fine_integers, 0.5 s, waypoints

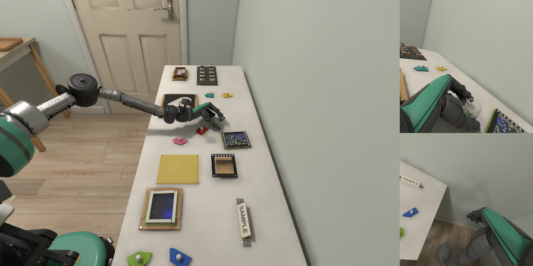R 572 -98 1044, 0 -1 -100, 99 -11 0, 96, tips 15 -12 123, 21 106 124, 4 106 125, -13 107 122, -28 104 102. L 686 649 831, 89 -8 -45, -19 -96 -21, 36, tips 15 2 125, 24 -49 125, 5 -49 124, -9 -41 58, -21 -40 53. Base. Camera 730 -74 1410, -14 72 -68, 98 20 1
57163,-9785,104420,23332,20973,-81,9600,1495,-1206,12306,2111,10565,12424,396,10633,12532,-1254,10669,12163,-2814,10436,10223,68588,64888,83110,-25742,4127,-16104,3615,1540,228,12511,2404,-4885,12495,547,-4888,12355,-939,-4065,5806,-2143,-4049,5287,0,0,0

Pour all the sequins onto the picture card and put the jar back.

57174,-9782,104439,23178,21144,-64,9600,1492,-1200,12307,2112,10562,12425,393,10631,12533,-1256,10666,12164,-2815,10434,10224,68470,64456,83110,-25617,4069,-16090,6552,1534,925,12364,2404,-7082,12574,599,-7515,12504,-938,-3963,6434,-2143,-4046,5442,-6,-1,1
